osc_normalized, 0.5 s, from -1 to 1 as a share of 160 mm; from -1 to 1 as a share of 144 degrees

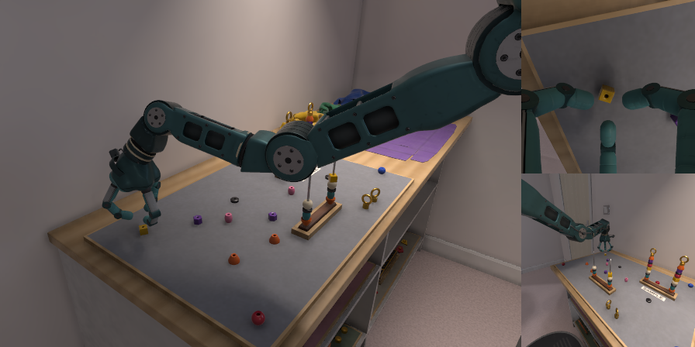R 663 197 52, 6 -5 -100, -65 -76 0, 35, tips 0 -26 137, 22 13 137, -22 13 137. Base. Camera 45 607 510, 53 -73 -44, -80 -59 2

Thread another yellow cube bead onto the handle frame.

[0.001, 0.000, -0.222, 0.000, 0.000, 0.000, 0.53, 0.000, 0.000, 0.000, 0.000, 0.000, 0.000, 0.000, 0.000, 0.000, 0.000, 0.000, 0.000]
